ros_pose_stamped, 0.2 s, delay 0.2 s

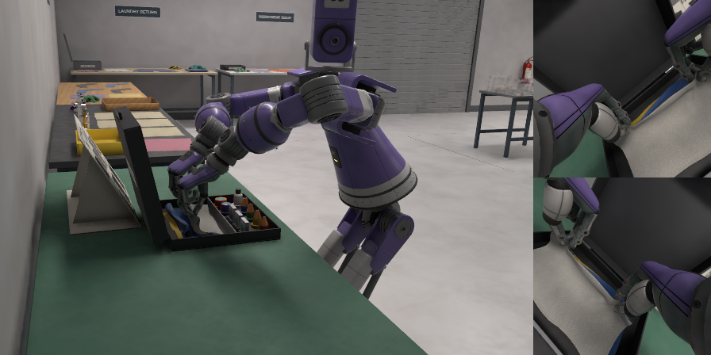R 545 -7 66, 5 1 -100, 96 27 5, 0, tips 16 37 125, 24 50 125, 4 48 125, -10 43 56. L 553 158 76, 4 0 -100, -99 14 -4, 0, tips 15 -39 123, 24 -50 125, 5 -49 124, -10 -43 56. Base. Camera 841 1486 556, -34 -90 -27, -94 34 3
right_pose: {position: {x: 0.5451, y: -0.0071, z: 0.0664}, orientation: {x: 0.606, y: 0.795, z: 0.019, w: 0.016}}
right_gripper: {position: 0.0000}
right_thumb: {thumb_x: 0.0155, thumb_y: 0.0373, thumb_z: 0.1250}
right_index: {index_x: 0.0240, index_y: 0.0503, index_z: 0.1253}
right_middle: {middle_x: 0.0039, middle_y: 0.0475, middle_z: 0.1254}
right_ring: {ring_x: -0.0099, ring_y: 0.0429, ring_z: 0.0557}
left_pose: {position: {x: 0.5529, y: 0.1582, z: 0.0759}, orientation: {x: -0.656, y: 0.755, z: -0.016, w: 0.015}}
left_gripper: {position: 0.0000}
left_thumb: {thumb_x: 0.0155, thumb_y: -0.0390, thumb_z: 0.1232}
left_index: {index_x: 0.0242, index_y: -0.0502, index_z: 0.1251}
left_middle: {middle_x: 0.0055, middle_y: -0.0487, middle_z: 0.1243}
left_ring: {ring_x: -0.0100, ring_y: -0.0428, ring_z: 0.0556}
base: {forward: 0.0000, left: 0.0000, turn_left: 0.000}

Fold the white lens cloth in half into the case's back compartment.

right_pose: {position: {x: 0.5591, y: -0.0074, z: 0.0485}, orientation: {x: 0.606, y: 0.795, z: 0.020, w: 0.017}}
right_thumb: {thumb_x: 0.0166, thumb_y: 0.0552, thumb_z: 0.1187}
right_index: {index_x: 0.0219, index_y: 0.0435, index_z: 0.1223}
right_middle: {middle_x: 0.0048, middle_y: 0.0400, middle_z: 0.1212}
right_ring: {ring_x: -0.0099, ring_y: 0.0427, ring_z: 0.0559}
left_pose: {position: {x: 0.5717, y: 0.1585, z: 0.0518}, orientation: {x: -0.656, y: 0.755, z: -0.019, w: 0.015}}
left_thumb: {thumb_x: 0.0166, thumb_y: -0.0497, thumb_z: 0.1192}
left_index: {index_x: 0.0216, index_y: -0.0444, index_z: 0.1230}
left_middle: {middle_x: 0.0052, middle_y: -0.0430, middle_z: 0.1213}
base: {forward: 0.0000, left: 0.0002, turn_left: 0.000}
